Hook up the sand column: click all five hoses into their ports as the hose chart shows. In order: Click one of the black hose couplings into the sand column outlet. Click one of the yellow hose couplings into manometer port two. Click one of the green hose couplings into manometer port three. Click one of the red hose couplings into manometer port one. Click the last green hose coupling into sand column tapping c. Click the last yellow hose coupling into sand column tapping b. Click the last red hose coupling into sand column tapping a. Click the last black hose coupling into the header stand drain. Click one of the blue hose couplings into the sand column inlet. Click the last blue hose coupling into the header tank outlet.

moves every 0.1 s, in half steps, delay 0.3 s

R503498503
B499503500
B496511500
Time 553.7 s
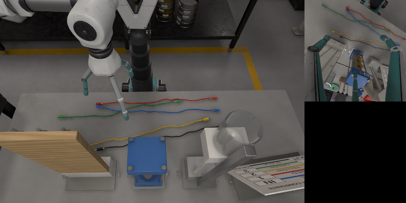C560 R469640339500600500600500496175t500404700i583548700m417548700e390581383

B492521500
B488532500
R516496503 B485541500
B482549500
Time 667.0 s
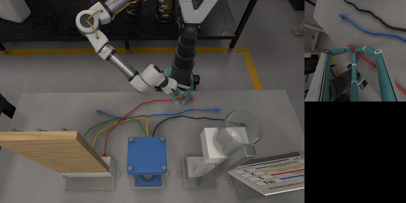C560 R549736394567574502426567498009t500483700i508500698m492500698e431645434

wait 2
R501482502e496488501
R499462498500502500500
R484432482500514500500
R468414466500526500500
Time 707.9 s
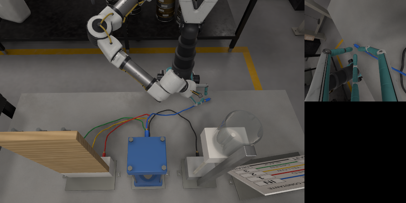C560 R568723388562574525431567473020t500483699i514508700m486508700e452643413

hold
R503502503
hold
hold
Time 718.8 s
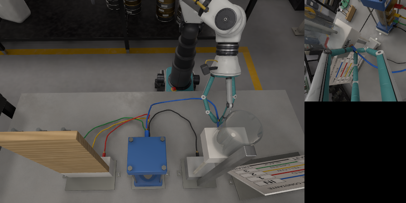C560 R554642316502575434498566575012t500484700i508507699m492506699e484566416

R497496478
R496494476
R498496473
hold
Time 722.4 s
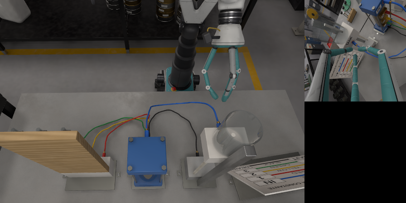C560 R553626331502574433498567574020t500484699i514509699m486508700e478557426

R502480533
hold
hold
hold
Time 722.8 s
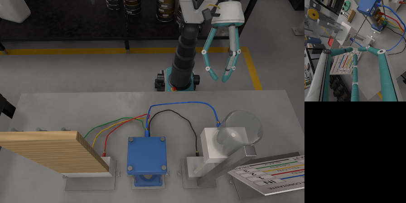C560 R553618342502574433498567574020t500484699i514509699m486508700e475552433

hold
hold
hold
hold
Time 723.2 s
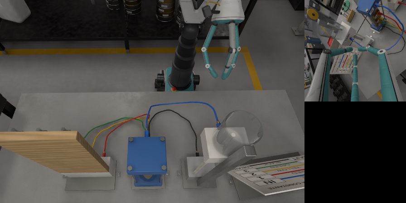C560 R553618343502574433498567574020t500484699i514509699m486508700e474552434

hold
hold
hold
hold
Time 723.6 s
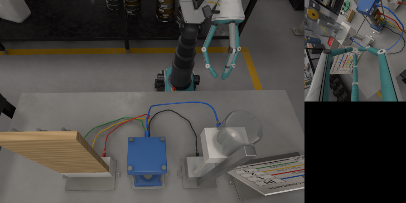C560 R553618343502574433498567574020t500484699i514509699m486508700e474552434

done
